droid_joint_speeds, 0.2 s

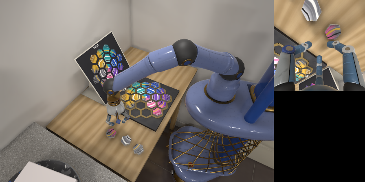R joints -35 54 -21 78 22 53 15, 576 208 70, -2 0 -100, 99 -11 -2, 49, tips 0 -32 146, 28 16 147, -28 16 146. Torso joints 580. Base. Camera 374 728 892, 12 -66 -74, -99 -17 -1

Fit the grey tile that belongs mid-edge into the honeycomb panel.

[-0.08, 0.44, -0.02, -0.78, 0.01, 0.34, 0.46, 0.66, 0.000, 0.000, 0.000, 0.000, 0.000, 0.000, 0.000, 0.000, 0.000, 0.000, 0.000, 0.000, 0.00]
